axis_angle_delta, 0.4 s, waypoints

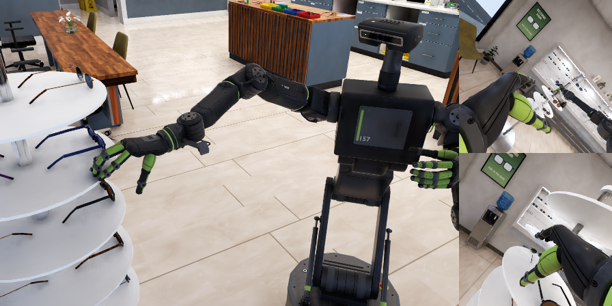R 700 -623 1204, 55 -39 -73, 59 -44 68, 96, tips 15 -12 123, 21 101 126, 4 106 125, -12 107 122, -28 104 102. L 432 41 1221, -8 -100 0, -99 8 -12, 96, tips 15 12 123, 21 -106 124, 4 -106 125, -13 -107 122, -28 -104 102. Camera 1326 -184 1685, -84 -24 -49, -27 96 0

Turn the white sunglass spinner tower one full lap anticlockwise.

right position: -0.1 -0.6 -1.2; rotation: -0.56 -0.77 -0.29 0.9; thumb: 0.0 0.0 0.0; index: 0.0 0.5 -0.2; middle: 0.0 0.0 0.0; ring: 0.0 -0.1 -0.1
left position: -0.2 0.1 0.0; rotation: -0.70 -0.69 -0.16 0.2
